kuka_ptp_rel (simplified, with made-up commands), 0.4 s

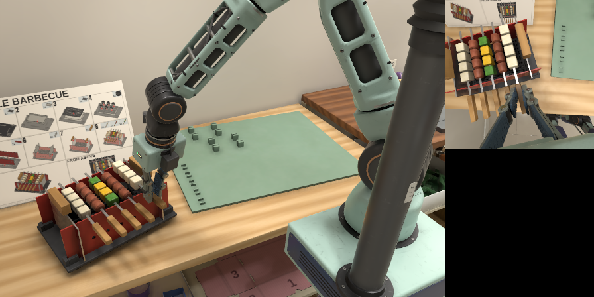R joints -32 26 24 117 -42 32 -109, 371 357 994, 29 8 -95, 27 -96 0, 13. Torso joints 420. Base. Camera -366 534 1575, 76 -37 -53, -43 -90 1

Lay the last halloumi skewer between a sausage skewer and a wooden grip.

PTP_REL {A1 -0.42, A2 0.62, A3 -0.59, A4 0.13, A5 -0.84, A6 -0.66, A7 0.78}
GRIP(0.0)
